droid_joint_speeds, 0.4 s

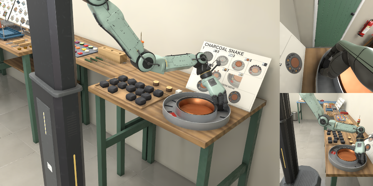R joints 11 30 58 -41 -80 114, 685 -257 35, 32 -14 -94, -40 -92 0, 26, tips 20 24 149, 20 85 150, 8 54 76, -13 52 67. Torso joints 765. Base. Camera -647 -1196 836, 57 70 -43, 78 -63 3

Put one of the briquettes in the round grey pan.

[0.00, 0.01, -0.02, -0.01, -0.01, -0.01, 0.78, -0.002, -0.036, 0.004, -0.004, 0.033, 0.004, 0.000, 0.000, 0.000, 0.000, 0.000, 0.000, 0.000, 0.000, 0.000, 0.000]
